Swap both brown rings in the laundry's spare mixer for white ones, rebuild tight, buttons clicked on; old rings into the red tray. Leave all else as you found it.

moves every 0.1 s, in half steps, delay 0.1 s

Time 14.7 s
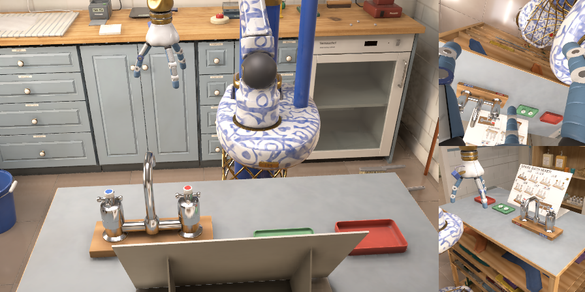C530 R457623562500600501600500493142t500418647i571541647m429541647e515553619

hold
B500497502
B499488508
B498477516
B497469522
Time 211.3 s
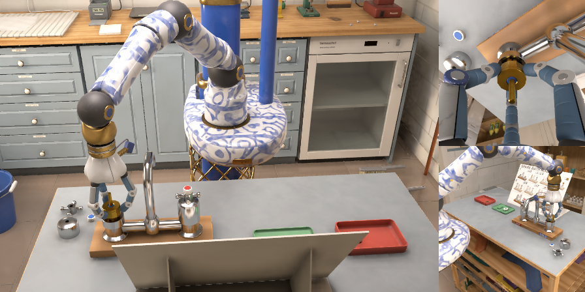C530 R433668466500600500561500421035t500474645i521513645m478512646e467577535

R498498501501408502500t500516493i478486488m522488488
R498498501500410500500i479487488m521489489
R498498501498408501500t500515494i480487489
R498498501498408501500m521490490
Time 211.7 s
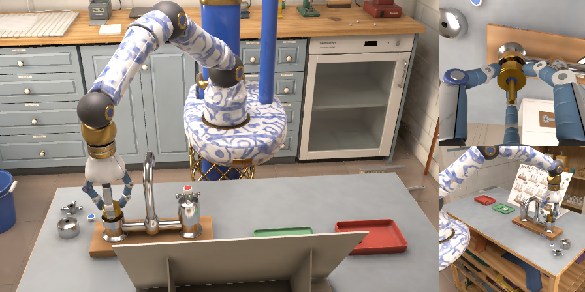C530 R433668466500600500595500470034t500475645i521513645m478512645e463577537

R498498501501410502500t500514494m520490490
R498498501501410502500i481487490
R498498501500408500500
R498498501500408500500t500513495m520491491
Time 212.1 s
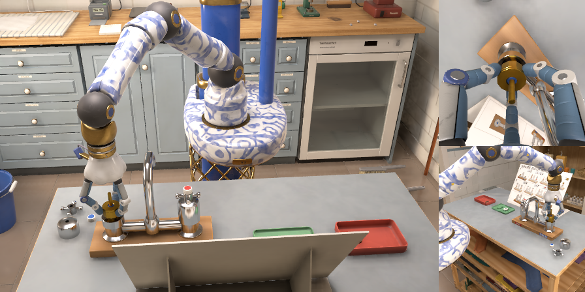C530 R433668466500600500589500546034t500475645i521513645m478513645e460578539

R499498503498416501500t500510496i486491493m515493493
R499498503498450501500t500503499i495497498m505497498
R498498501500490500500t500500499i500501500m499500500
R500498500500538500500t500499500i501501500m499501500
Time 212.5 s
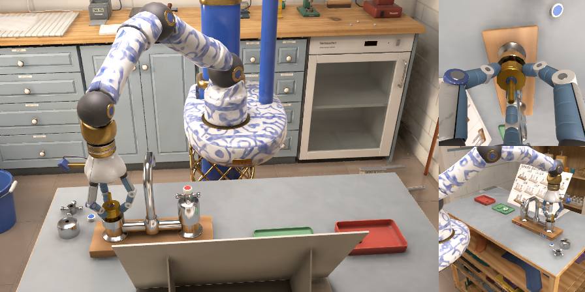C530 R433668466500600500549500587035t500474646i521513645m477512645e456579541

R500500500500576500500t500499500i502501500m499501500
R500500500500590500500t500499500
R502500499499592498500
R500500500499592498500
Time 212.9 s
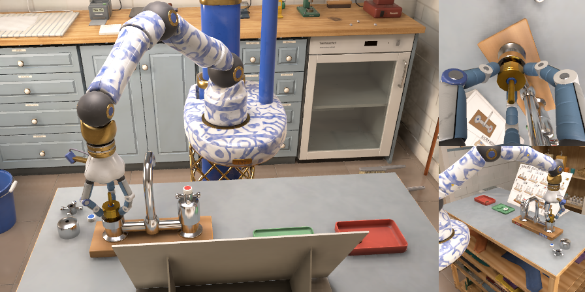C530 R433667466500600500583500556040t500472646i523514646m475514646e459578539

R500500500500592500500
R502498499502590499500
R502498499501590497500
R500500500499592498500i501500500
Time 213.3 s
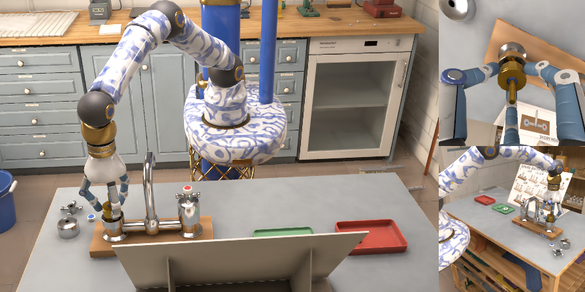C530 R433667466500600500599500489040t500472645i524514646m475514646e463577537

R500500500500592500500
R500500500500592500500
R500500500500586500500t500500501i500499501m501500501
R500500500500558500500i498499500m503499500
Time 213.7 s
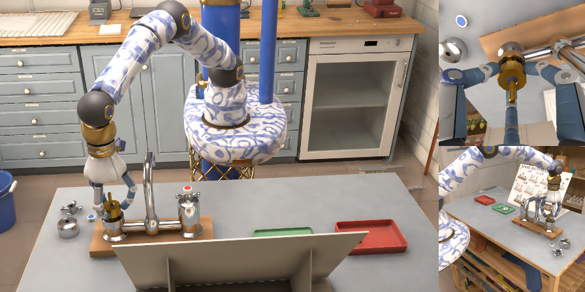C530 R433667466500600500568500427041t500472645i525514646m475514646e467577535

R500500500500524500500t500513495i482490492m518490492
R500500500500498500500t500526488i468482481m532482481
R501498502500476500500t500527486i466481477m533481477
R501498502500442500500t500523489i470483481m530483481
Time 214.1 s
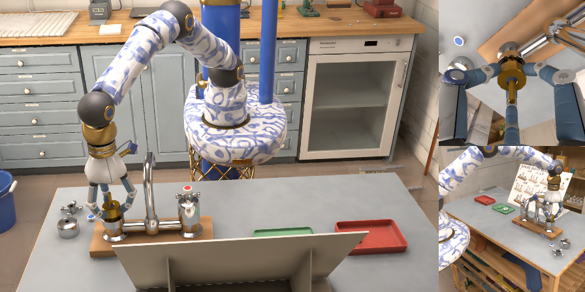C530 R433668466500600500546500411035t500474645i522513645m478512645e468577535

R500498500500408500500t500520490i474484484m528486484
R498498501500392500500t500518492i477485487m525487486
R498498501501390502500t500517493i479486488m524488488
R498498501501392502500t500516494i479487489m523489489
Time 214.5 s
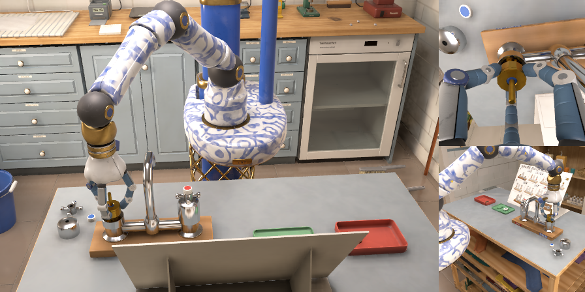C530 R433668466500600500584500446034t500475645i521513645m478512645e465577536

R499498503500392500500t500515494i480487489m522489489
R499498503500392500500t500515494i481488490m521490490
R498498501501392502500t500513494i483489491m520491490
R498498501499390503500t500512495i484489492m518492492
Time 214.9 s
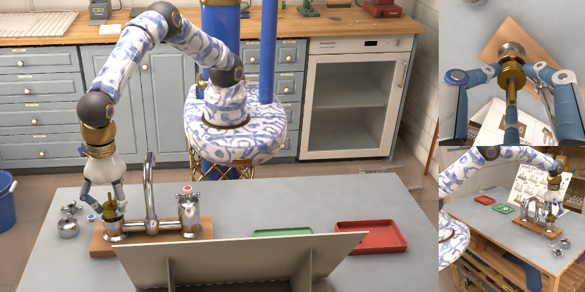C530 R433668466500600500593500536034t500475645i521513645m477512646e460578539

R499498503498398501500t500509497i488492495m514494495
R499498503500440500500t500503499i496497499m505498499
R498498501500486500500t500500499i500501500m499500500
R498500501500526500500t500499500i501501500m499501500
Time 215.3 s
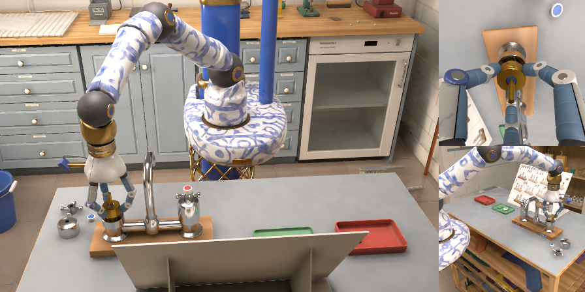C530 R433667466500600500552500586035t500474646i521513645m477512646e456579541

R500500500500554500500t500499500i502501500
R502500499500566500500t500499500m500500499
R500500500500564500500t500499501i501500501m500501500
R500500500500544500500t500508498i489493496m512493496
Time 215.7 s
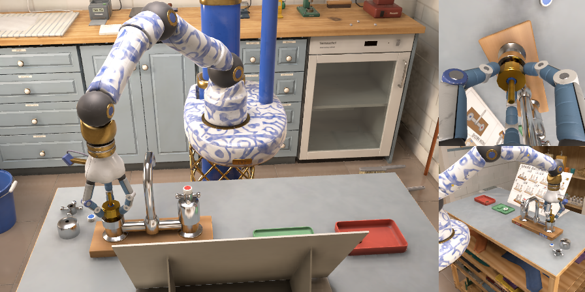C530 R433667466500600500575500566040t500472646i524514646m475514646e458578540

R500498500500522500500t500519492i477486488m524486488
Rt500527487i468481479m533480479
Rt500521490i473486484m527484484
Rt500514494i481490490m519488490
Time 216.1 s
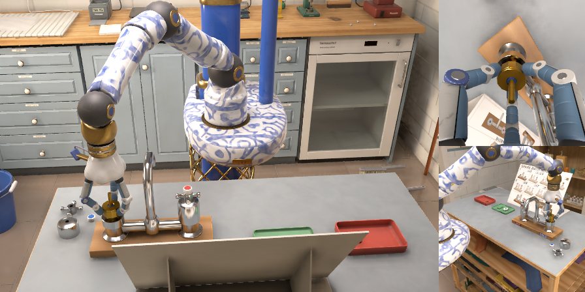C530 R433668466500600500588500548034t500475645i521511645m478513646e460578539

Rt500509497i486494494m514491494
Rt500508497i488494495m512492495
Rt500507497i489495495m511493495
Rt500507498i489496496m510493496
Rt500506498i490496496m509494496
hold
Rt500505498i491496497
Ri491497497m508494497
Ri492497497
R498498501500484500500
R498498501500454500500t500504498
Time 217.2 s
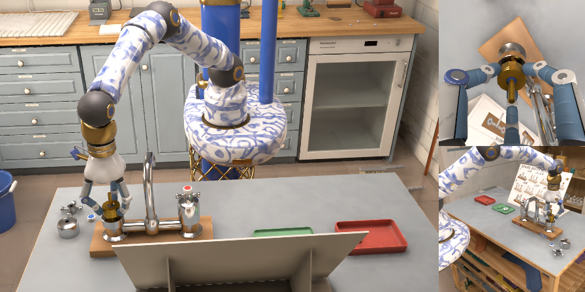C530 R433667466500600500587500550036t500474646i522513646m477514646e460578539

R500498500500434500500
R500498500500428500500t500505498i492495497m510495496
R500498500500444500500t500503499i496497498m505498498
R498498501500474500500t500501500i500501500m500501500
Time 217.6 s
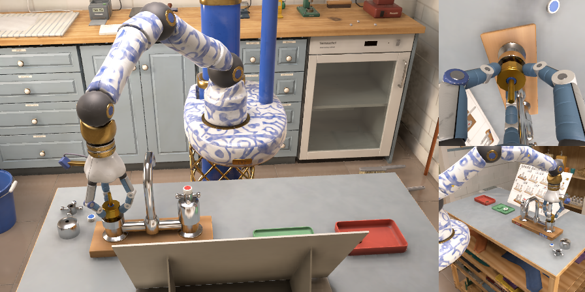C530 R433667466500600500554500584036t500474646i521513646m476513646e457579540

R500498500500520500500t500499500i501501500m499501500
R501498502500568500500t500498500i502501500m499501500
R503498501500596500500t500498500i502501500m498500500
R502500499500604500500t500498500i502501500
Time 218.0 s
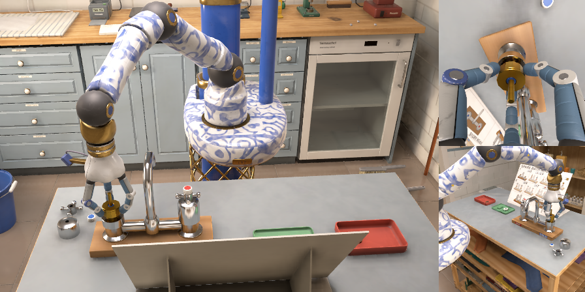C530 R433667467500600500575500566040t500472646i523514646m474514647e458578540

R500500500499604498500t500499500m499500500
R500500500499604498500t500499500i502501500m500501500
R502498499500604500500t500499500i502501500
R502500499502604499500
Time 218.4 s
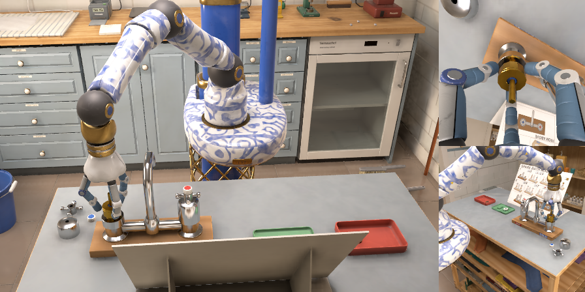C530 R433667467500600500600500492043t500470646i525515646m473515647e462577538

R500500500501582497500t500501501i500499501m501500500
R498500501500546500500t500507498i490494497m511494496
R500498500500516500500t500501500i499499500m502499500
R500500500500504500500t500504499i495497499m505497499
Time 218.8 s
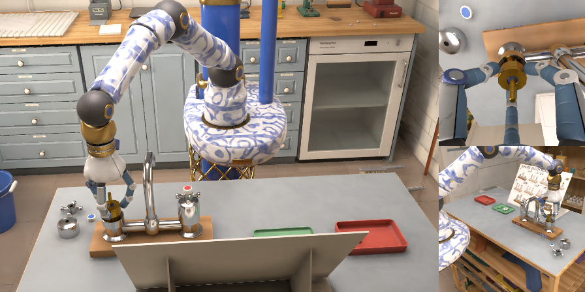C530 R433667466500600500583500445037t500473646i523514646m476513646e466577536

Rt500513495i484491492m517491492
Rt500521491i473485485m527485485
hold
Rt500517493i477487488m523487488
R500498500500496500500t500518492i475486486m525486486
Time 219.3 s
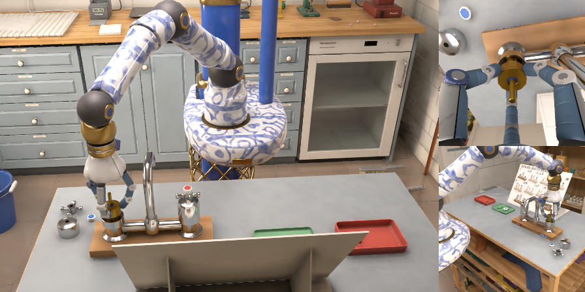C530 R433667466500600500583500444034t500476645i522513645m478512645e466577536

R500496500500484500500t500522489i471483482m529483482
R500496500500468500500t500523489i470483481m530483481
R500496500500442500500m530484481
R500496500500418500500i471483481
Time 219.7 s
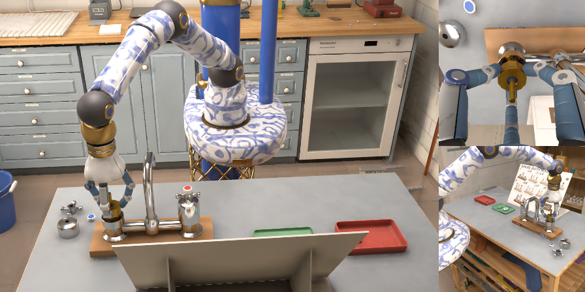C530 R433667466500600500592500460034t500476645i521513645m478512645e465577536

R498496501500410500500
R500496500498408501500
R501498502498408501500
R499498503501414502500
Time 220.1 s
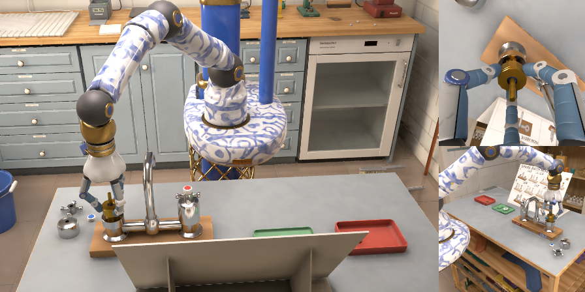C530 R433667466500600500596500527034t500476645i521513645m478512645e461577538

R500496500501436502500
R500494500500462500500
R499496503500484500500
R500500500500496500500
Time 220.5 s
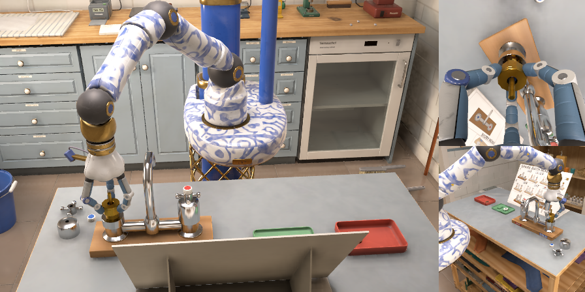C530 R433666466500600500577500563034t500476645i521513645m478512645e459578540

hold
R500498500
R501496502
R501484502
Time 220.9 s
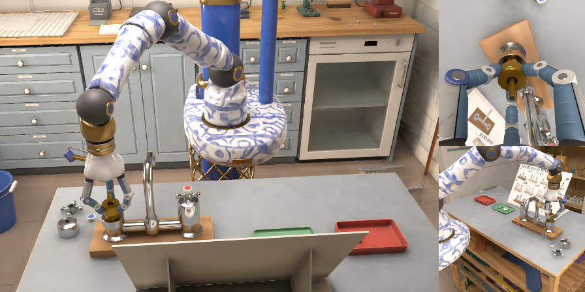C530 R433666466500600500576500565034t500476645i521513645m478512645e459578540

R500468500
R500446500
R501430502
R500432504500502500500t500522489i472483482m529484482
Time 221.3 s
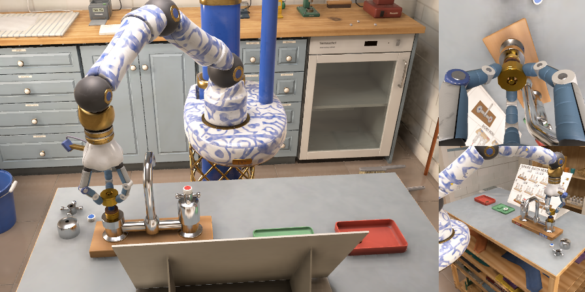C530 R433659466500600500576500565034t500476645i521513645m478512645e460576541

R497442508500508500500
R489450527502518499500
R482456551502526499500
R475474569500532500500
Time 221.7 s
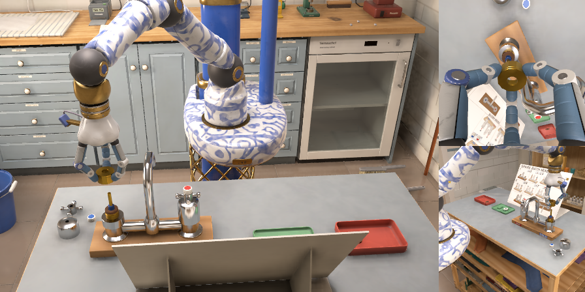C530 R431645471500600500582500557034t500476645i522512645m478512645e462571545

R469494581500536500500
R469522579501536497500
R471548571501536497500
R478568557502536499500
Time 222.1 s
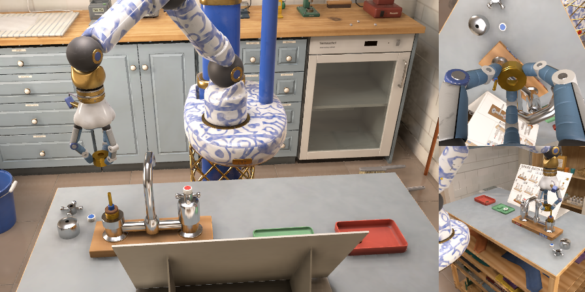C530 R425645486500600499593500536034t500476645i522512645m478512645e463563556

R482578546501536502500
R487586533500536500500
R491588524500536500500i471484482m530484482
R492592517500536500500
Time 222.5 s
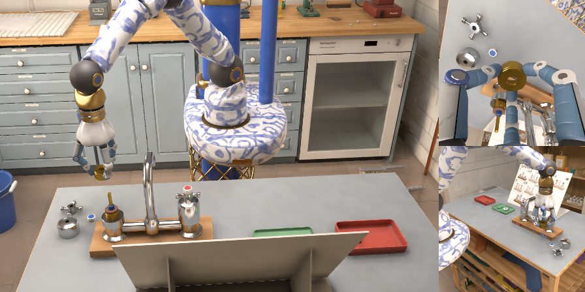C530 R421664497500600500600500505034t500476645i522512645m478513645e462563558

R494592511500536500500
R496586506500534500500
R499574503500528500500
R501552502501516502500
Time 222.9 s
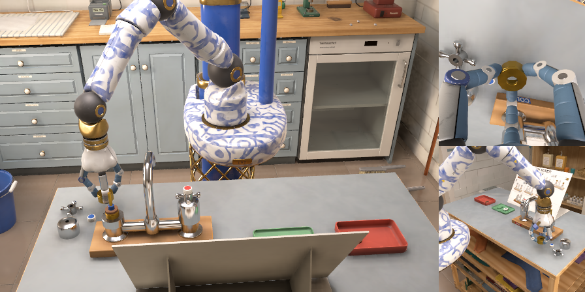C530 R420684499501600500598499479034t500476645i522513645m478513645e457569553

R501532502t500517492i477488488m523488488
R500514500t500506498i492496497m508496497
R500504500498498501500t500499500i501500500m499500500
Rt500499500i501500500m499500500
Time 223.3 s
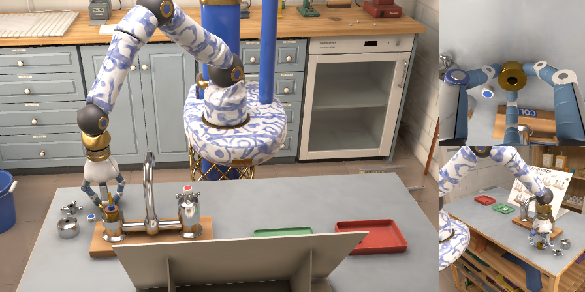C530 R420690500500600500597500475035t500475645i522513646m478513645e455573549

Rt500498500i501500500m499501500
Rt500498500i501501500m499501500
hold
hold
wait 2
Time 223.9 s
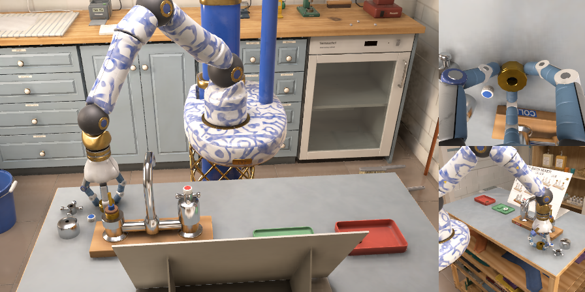C530 R420690500500600500597500475041t500472645i525515646m475514646e455573550

R502500499
hold
R500500500t500499500i501500500m499501500
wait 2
R500484500t500498501i501501501m499501501
R500466500t500500501i499499501m501499501
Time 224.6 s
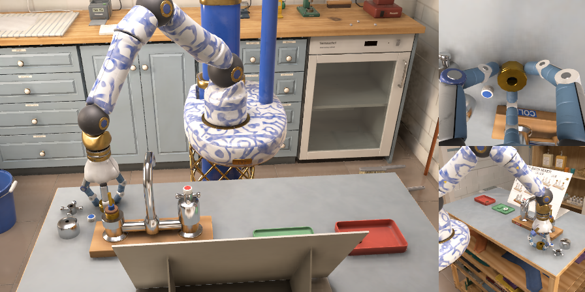C530 R420690499500600500597500475042t500471645i525515646m475515646e455573549

R501442497500502500500i498499500m502498500
R505422491502506499500t500505499i492496498m507495498
R510414480502508499500t500501500i499499500m501499500
R515412466499510498500t500504499i495497499m505498499
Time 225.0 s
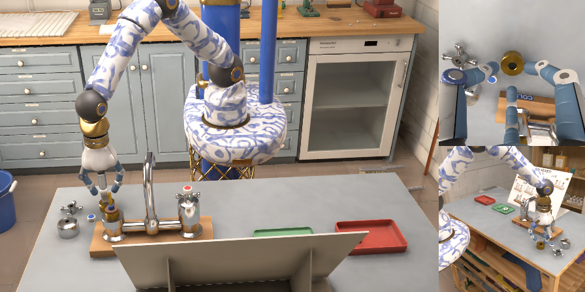C530 R421678499500600500596500473039t500472646i523513646m476513646e459568553

R518416454499510498500t500499501i503502501m497502501
R523422445502510499500
R527430434502510499500
R528438427500510500500
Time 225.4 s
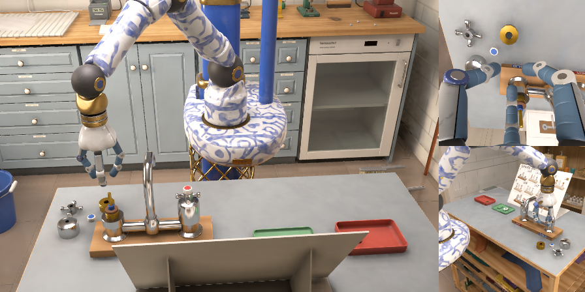C530 R424662491500600500594500467035t500473646i522513646m478513646e465564552

R529452425499510498500i501500500
R530466426499510498500
R523488441500508500500
R517510457500506500500
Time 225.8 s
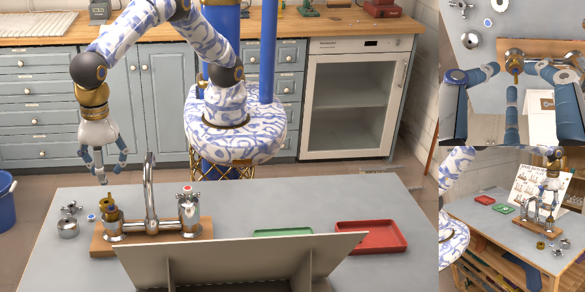C530 R430649473500600500591500459040t500472647i524514646m476514646e467569544

R510534473
R504552489498502501500
R501566497
R500570500t500503500i498499500m502499500
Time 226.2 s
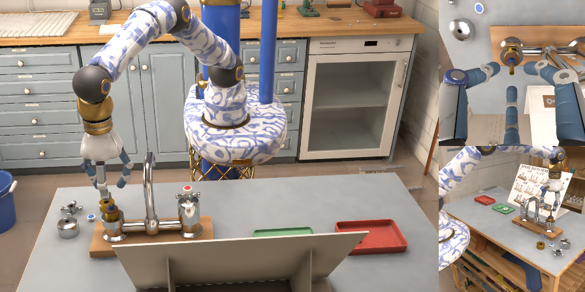C530 R433655467500600500590500456040t500472647i524514646m476514646e466574539

R498556501t500505500i496498500m507496500
R498536501t500505500m506497500
R500516500t500505500i496498500
Rt500505500i496498500m504498500
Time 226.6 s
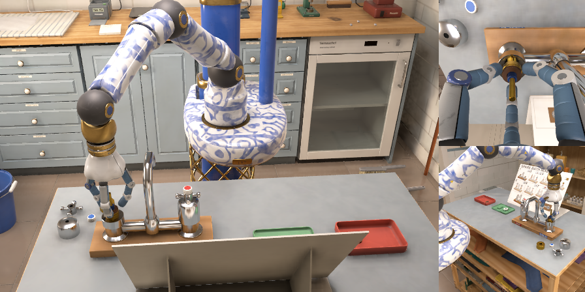C530 R433667467500600500590500456031t500477647i521512646m480512647e465577537

R500500500i496498500m503498500
Rt500502499i499499499m501499499
Rt500504498i495497498m505496497
Rt500508496i491495495m510494495
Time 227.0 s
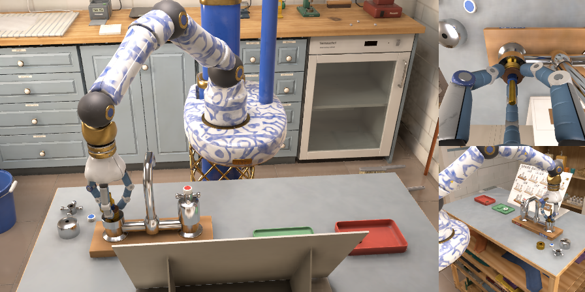C530 R433668467500600500590500456026t500480647i519511647m482511647e465577537

R500498500i491495496
R500488500
R500474500t500505498i494497498m507496497
R501456502
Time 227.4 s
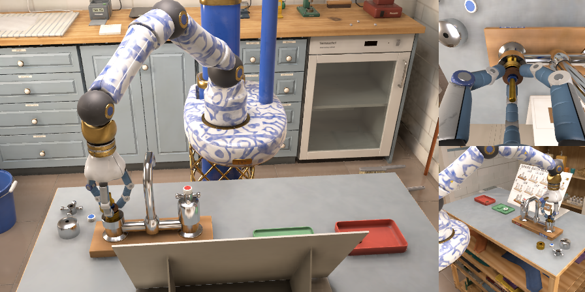C530 R433666467500600500590500456024t500481646i518510646m482510646e465577537

R501442502
R501438502
R503438501502502499500
R511432499502504499500
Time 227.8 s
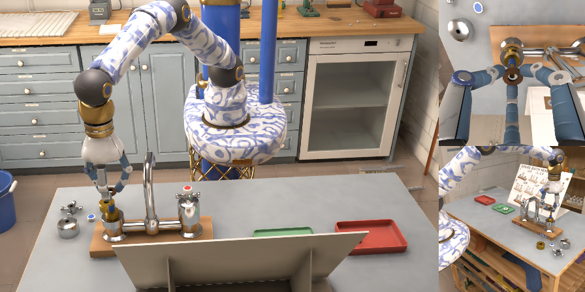C530 R433654467499600500590500456025t500481646i518511646m482511646e466573539

R525430502499506498500i492496496m508495496
R549438501499508498500t500507497i491495496m509494496
R571450500502508499500t500506498i492496497m508495497
R589468500502508499500t500505498i494497497m507496497
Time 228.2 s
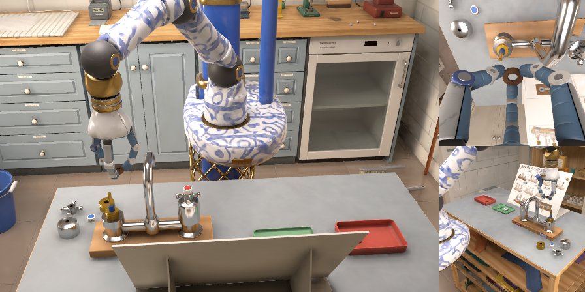C530 R441640467500600499587500451024t500481646i518510646m482510646e471569542

R598482501500510500500t500506498i493496497m508495496
R602494501500510500500t500505498i494497498m507496497
R605504502502508499500t500506498i493496497m508495496
R602510501502508499500t500507497i492496496m509494496
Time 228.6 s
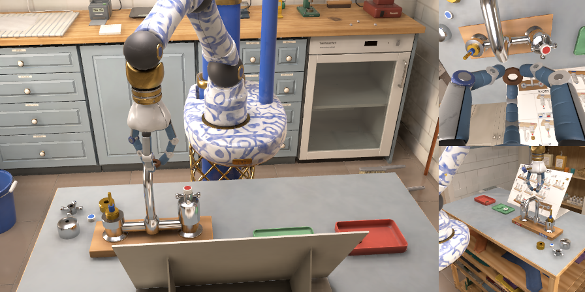C530 R459637467499600499584500446025t500480646i518510646m482510646e481562545

R602514501499510498500t500508496i490495495m510494495
R602518501499510498500t500508497
R602522501502508499500i491495496
R599524500502508499500
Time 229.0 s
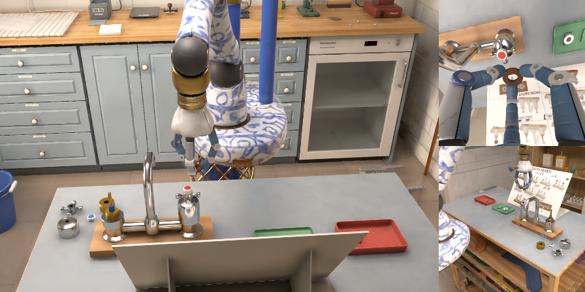C530 R482640467500600499580500440024t500481646i518510646m482510646e489560547

R599526500499510498500
R598528502499510498500
R598530502499508498500
R599532500500508500500t500506497i493497497m509495496
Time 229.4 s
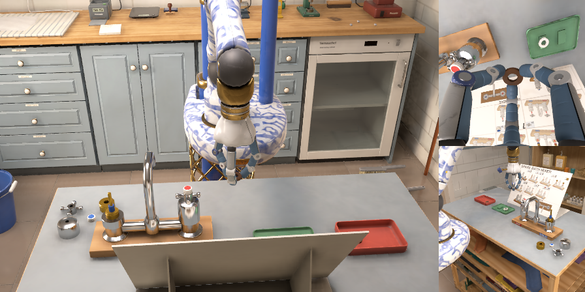C530 R507646467500600500575500434024t500481646i518510646m483510646e496560545

R599532500500510500500t500507497i491496497m510494496
R598534501499510498500t500506497i492497497m509495496
R596534501499508498500t500507497i491496496m510494495
R598534501499508498500i491495496
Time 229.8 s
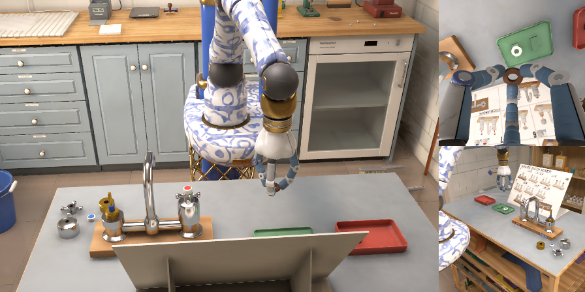C530 R526653467499600500570500429024t500481646i518511646m483510646e505563541

R596536501499510498500t500506498i492496497m509495496
R596538501499510498500t500505498i493497497m508495496
R596538501499508498500t500506498i492496497
R595538500499508498500t500507497i491496496m510494495
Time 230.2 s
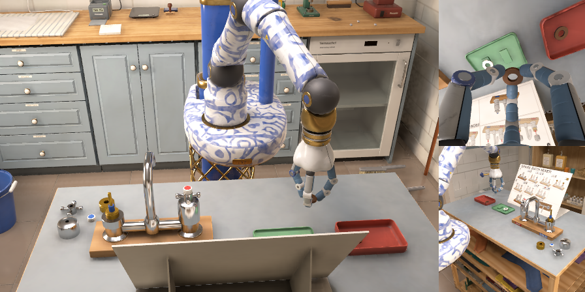C530 R550662467500600500564500424024t500481646i518511646m483510646e515568536

R593540500500510500500t500508497i490495496
R596542501500510500500
R594542502499508498500
R589540502499508498500
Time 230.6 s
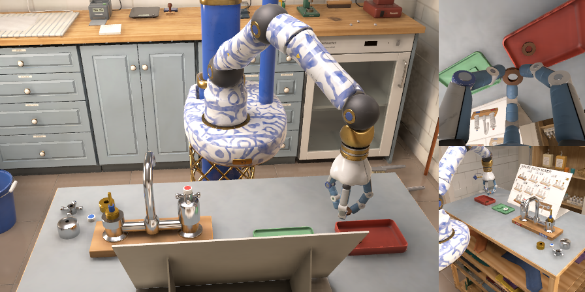C530 R571671467499600500559501419024t500481646i518510646m483510646e527578530

R581538499499508498500
R560532501499506498500
R538522500
R518510500499502498500t500506497i492496496m509495496
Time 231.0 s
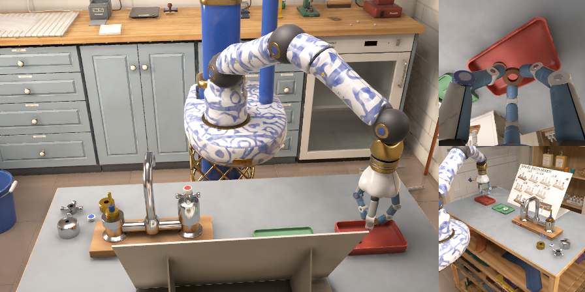C530 R587679467499600501555501416024t500481646i518510646m483510646e538590527

Rt500505498i494497497m507496497
R500498500499500498500
hold
R497502499
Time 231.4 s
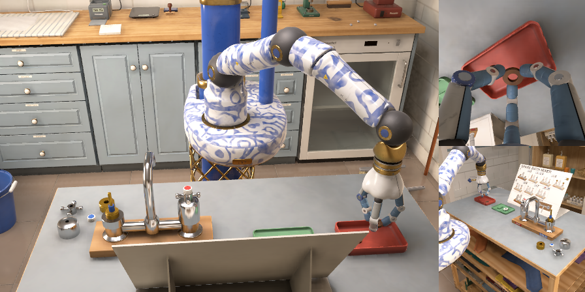C530 R588680467500600500554500416025t500481646i518511646m483510646e539591527

R496512500500498500500
R495522498500496500500
R496534500
R498540501
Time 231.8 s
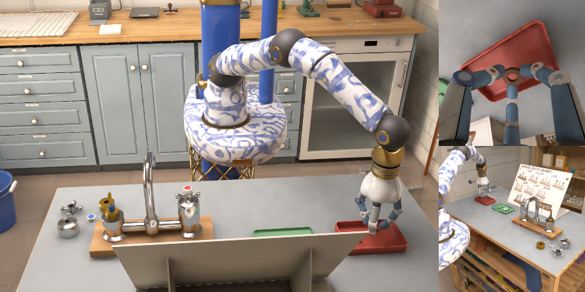C530 R587683467500600500556500417025t500481646i518511646m483510646e539592527

R500532500
R500522500t500504498i495498498m505497497
Rt500501499i498499499m502499499
Rt500499500i501500500m499500500
